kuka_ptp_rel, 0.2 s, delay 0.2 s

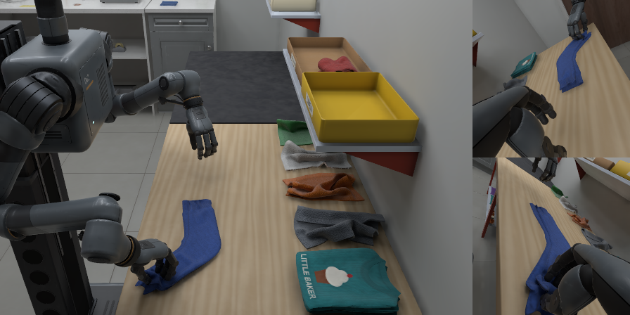R joints -38 12 20 139 60 -84 -57, 293 -325 18, 5 4 -100, 69 72 6, 20, tips 17 29 123, 25 66 125, 6 66 124, -14 65 121. L joints -12 29 -14 144 45 -87 -23, 374 143 91, 0 0 -100, -49 87 0, 46, tips 17 -15 124, 26 -78 125, 6 -78 125, -15 -79 121. Torso joints 681. Base. Camera 477 -1061 782, 1 86 -51, 100 -1 0

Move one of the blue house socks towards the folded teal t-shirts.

R: PTP_REL {A1 0.02, A2 0.01, A3 0.02, A4 -0.07, A5 0.02, A6 0.01, A7 -0.04}
R: GRIP(0.0)
R: SET_thumb({thumb_x 0.9, thumb_y 8.8, thumb_z -4.7})
R: SET_index({index_x -0.6, index_y -6.6, index_z -2.9})
R: SET_middle({middle_x 0.0, middle_y -4.4, middle_z -1.3})
R: SET_ring({ring_x 0.5, ring_y -2.4, ring_z 0.0})
L: GRIP(46.5)
